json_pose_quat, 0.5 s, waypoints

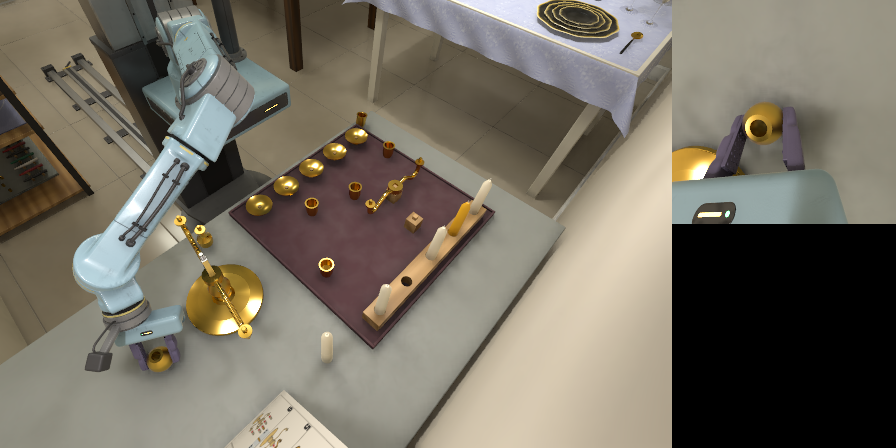R 598 -489 23, 48 -28 -83, -51 -86 0, 40. Camera 942 -390 684, -39 42 -82, 72 70 2
{"arm": {"position": [0.598, -0.489, 0.023], "rotation": [0.076, 0.924, -0.251, 0.279], "gripper": 0.040}}

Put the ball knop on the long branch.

{"arm": {"position": [0.599, -0.489, 0.043], "rotation": [0.075, 0.924, -0.248, 0.281], "gripper": 0.000}}
